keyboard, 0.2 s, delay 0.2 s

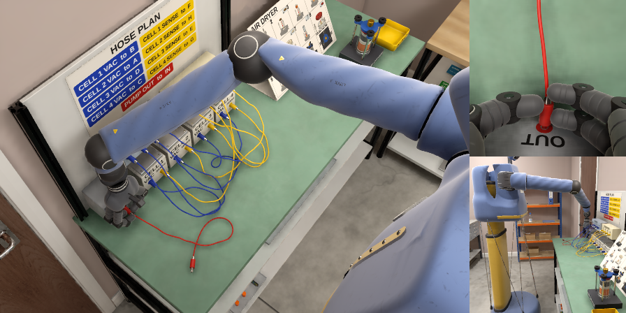R -316 1288 650, 2 100 -1, -60 1 -80, 4, tips 0 -16 158, 15 8 161, -15 14 160. Base. Camera 1319, 0 83 56, 100 0 0

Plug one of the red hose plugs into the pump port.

> a3 w2 q1 x4
